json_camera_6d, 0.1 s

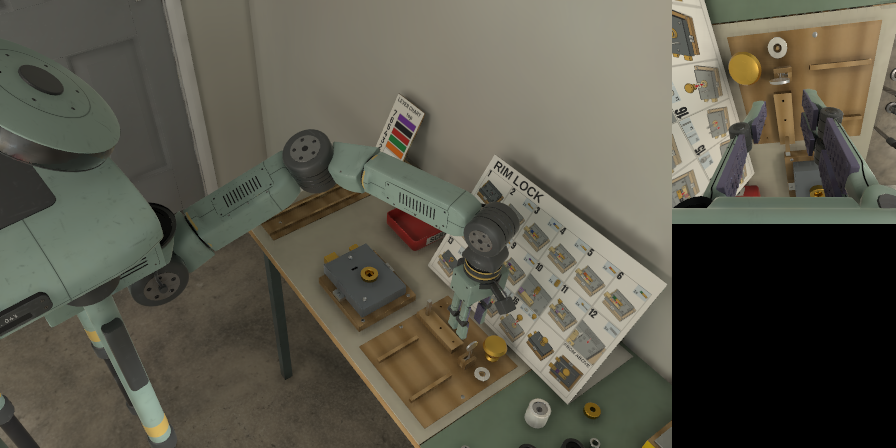R 252 181 1180, 1 70 71, -89 33 -32, 38. Base. Camera 1106, -1 -70 -72
{"arm": {"position": [0.252, 0.181, 1.180], "rotation": [0.459, 0.629, -0.627, -0.888, 0.331, -0.319], "gripper": 0.038}, "base": [0.000, 0.000, 0.000]}

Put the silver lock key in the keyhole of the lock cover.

{"arm": {"position": [0.261, 0.199, 1.188], "rotation": [0.542, 0.593, -0.595, -0.840, 0.396, -0.371], "gripper": 0.038}, "base": [0.000, 0.000, 0.000]}
